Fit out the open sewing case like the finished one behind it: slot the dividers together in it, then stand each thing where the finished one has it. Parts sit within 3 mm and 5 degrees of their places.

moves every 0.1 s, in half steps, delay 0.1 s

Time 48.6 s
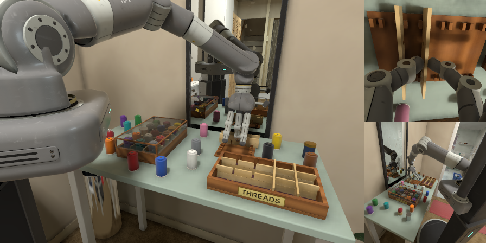C519 R559578442496599490461489408003t500486676i530621660m500512678r470624657e479465418

Rt500503499i500503497m500494498
Rt500511494i500500499m500481490r500494505
R500496500t500519489i500497503m500469481r500493506
R500478498t500522488i500494505m500467480r500493506
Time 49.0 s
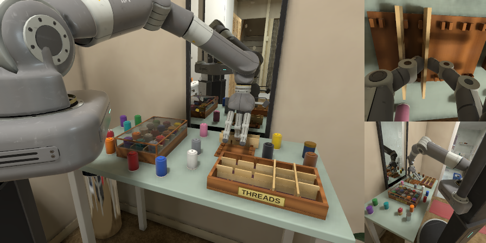C519 R559578442496599490461489408000t500488675i530618663m500510678r470621660e479465418

R500452498t500522489i500493505m500467481r500492506
R499424496i500493505r500492506e485460492
R498410491i500494504r500492506e482454489
R499428479500490500500i500494504r500492505
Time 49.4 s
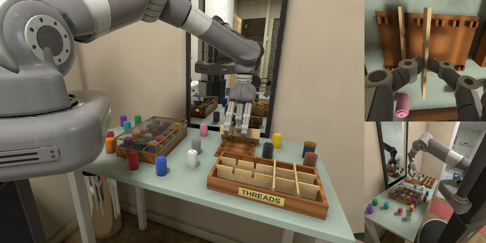C519 R559563441496599490461490408000t500488675i530611668m500510677r470612667e476457416

R498456467500480502500i500494504r500492505
R497476462500472502500i500494504r500492505
R497490462498466500500r500492505
R496496460498464500500i500498501r500493504
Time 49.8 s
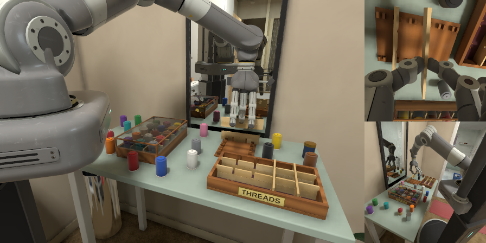C519 R559557434498599489481489402000t500488675i530604672m500510677r470603673e474448413

R495498453500464500500
R496498450500464500500
R496498450500464500500i500499500r500498501
R496498450498464500500
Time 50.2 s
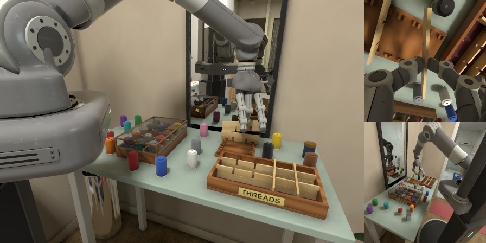C519 R558556423501599490509490401000t500488675i530603673m500510677r470598675e473440408

R496498450498464501500i500497501
R496498450500464502500i500496502
R498498450500464500500
R496498450500466500500i500495502
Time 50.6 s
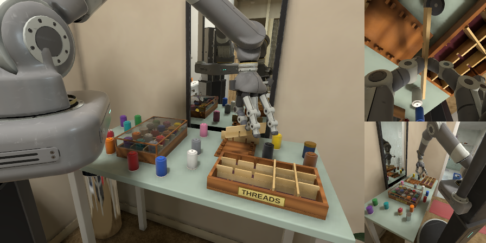C519 R557556412504599490536489407000t500488675i530599675m500510677r470597676e474432401

R496498450500466500500
R495498452500464500500
R496498450498464500500
R496498450498464500500
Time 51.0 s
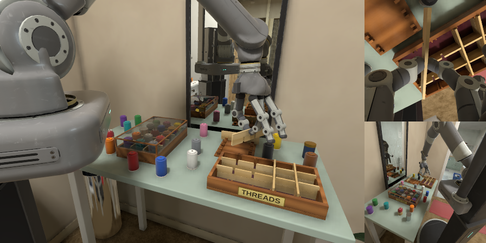C519 R556556401507599491560489421000t500488675i530595676m500510677r470597676e475425394

R496498450500466500500
R496498450500466500500
R497498454500464500500
R496500464500464502500
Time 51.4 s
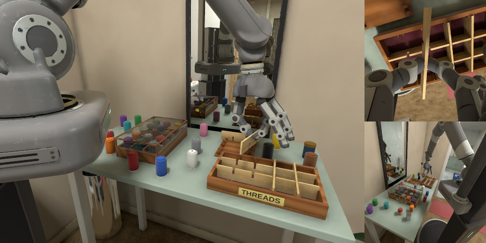C519 R555555390509599494580489440000t500488675i530595676m500510677r470597676e478419384

R497504470500468502500
R497518468498474500500
R497532462499482498500
R498538473499492496500
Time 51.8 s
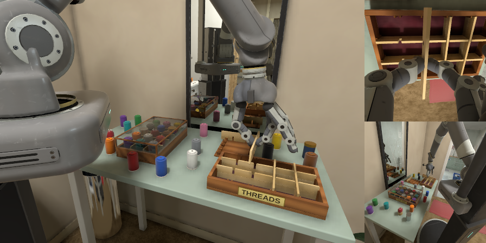C519 R555561382511599495590488459000t500488675i530595676m500510677r470597676e481418379

R497536487
R499524496
R499512498
R500502498500500498500
